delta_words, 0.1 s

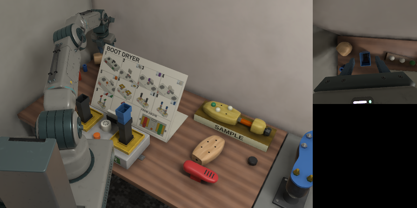R -245 941 1401, 8 98 19, 91 0 -41, 62. Base. Camera 1059, 0 68 73, 100 -1 0

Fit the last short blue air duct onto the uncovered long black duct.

R down 20 near 1 tipaway 0
